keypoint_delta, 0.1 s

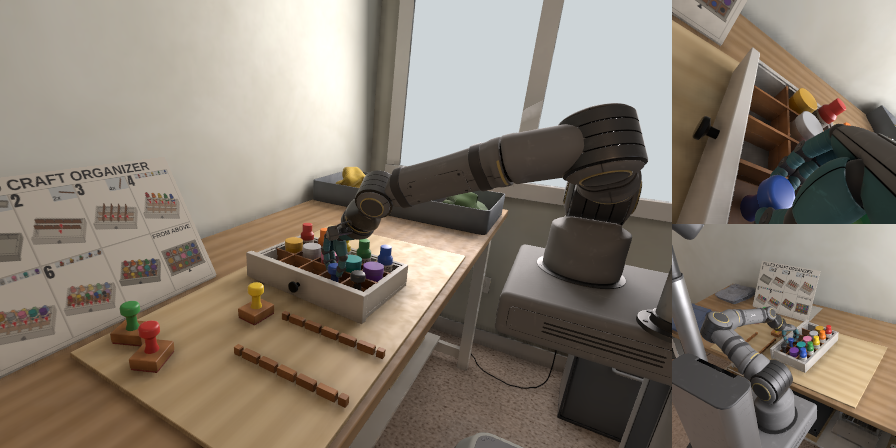R 11 344 725, -2 100 2, -46 -3 88, 22, tips 12 22 104, 18 58 105, 3 57 104. Base. Camera 421, 1 32 95, 100 -4 0

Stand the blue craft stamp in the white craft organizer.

R499500500495500512507501488t501501499i500499499
